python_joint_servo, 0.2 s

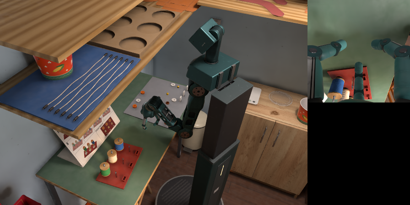R joints -42 1 142 -33 -112 -149, 318 138 974, 0 1 -100, -98 18 0, 55, tips 0 -35 153, 31 18 152, -31 18 153. Torso joints 722. Base. Camera -610 916 2223, 56 -50 -66, -66 -75 1
arm.servo_j([-0.728, 0.015, 2.486, -0.574, -1.953, -2.603])
arm.gripper.move(0.055)
arm.move_thumb(0.000, -0.035, 0.153)
arm.move_index(0.031, 0.018, 0.152)
arm.move_middle(-0.031, 0.018, 0.153)
torso.move(0.722)
base.move(0.000, 0.000, 0.000)

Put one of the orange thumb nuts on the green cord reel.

arm.servo_j([-0.621, -0.065, 2.520, -0.600, -1.935, -2.556])
arm.move_index(0.032, 0.018, 0.152)
